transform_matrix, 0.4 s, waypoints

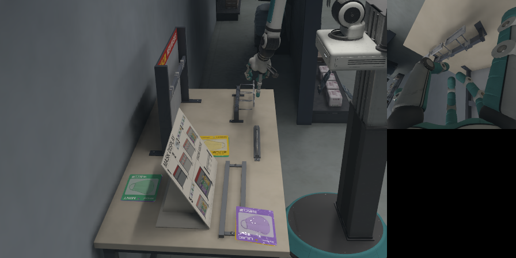R 447 -102 219, 25 -45 -86, 94 -8 32, 21, tips 0 -21 145, 113 -37 129, 10 14 145, -10 14 145, -113 -37 129. Base. Camera 588 1931 1057, 7 -87 -48, -100 -6 -5
matrix: 0.212 0.944 0.253 0.447 0.892 -0.081 -0.446 -0.102 -0.400 0.321 -0.859 0.219; gripper: 0.021; thumb: 0.000 -0.021 0.145; index: 0.113 -0.037 0.129; middle: 0.010 0.014 0.145; ring: -0.010 0.014 0.145; little: -0.113 -0.037 0.129
base: 0.000 0.000 0.000

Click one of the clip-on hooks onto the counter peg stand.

matrix: 0.068 0.972 0.226 0.443 0.904 0.036 -0.427 -0.095 -0.423 0.233 -0.876 0.160; gripper: 0.025; thumb: 0.000 -0.020 0.147; index: 0.114 -0.037 0.128; middle: 0.012 0.016 0.147; ring: -0.012 0.016 0.147; little: -0.114 -0.037 0.128
